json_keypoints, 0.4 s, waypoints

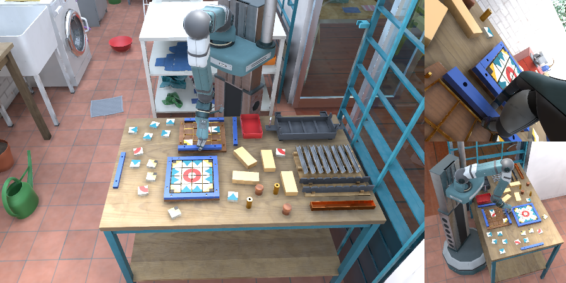R 378 177 39, 15 -14 -98, 73 69 1, 7, tips 15 31 124, 15 62 126, 7 45 63. Base. Camera 1082 927 1067, -52 -50 -70, -69 72 0
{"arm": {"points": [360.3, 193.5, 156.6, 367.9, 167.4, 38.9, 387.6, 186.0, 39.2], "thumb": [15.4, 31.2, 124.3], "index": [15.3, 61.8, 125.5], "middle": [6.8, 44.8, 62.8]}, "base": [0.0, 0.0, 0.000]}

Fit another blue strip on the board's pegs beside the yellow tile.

{"arm": {"points": [359.8, 193.1, 151.0, 370.0, 169.4, 33.3, 384.6, 183.1, 33.6], "thumb": [15.4, 35.2, 123.3], "index": [16.3, 57.8, 124.5], "middle": [6.8, 44.8, 62.7]}}
